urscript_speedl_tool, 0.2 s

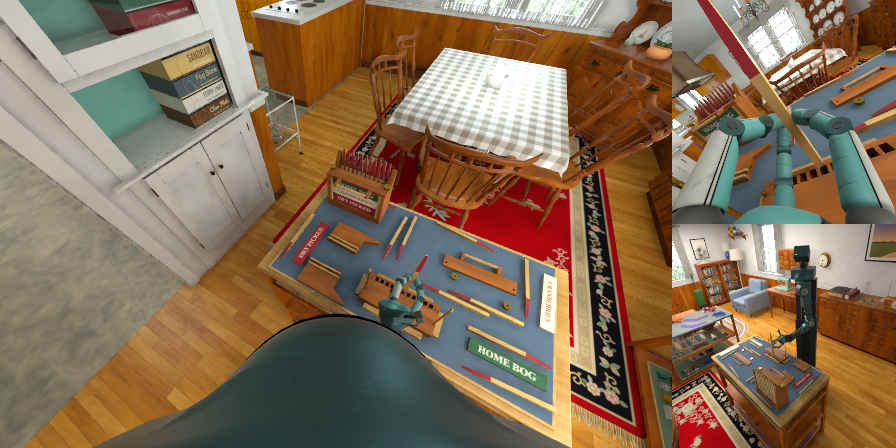R 216 661 279, 50 0 87, 41 88 -24, 9, tips 0 -11 150, 16 9 153, -8 5 151. Base. Camera 1679, 0 81 59, 100 0 0

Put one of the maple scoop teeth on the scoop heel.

speedl(in_tool([0.003, 0.000, 0.001, 0.00, 0.00, 0.00]), a=5)
rq_move(255)
set_thumb([0.000, 0.000, 0.000])
set_index([0.000, 0.000, 0.000])
set_middle([0.000, 0.000, 0.000])
set_base([0.000, 0.000, 0.00])
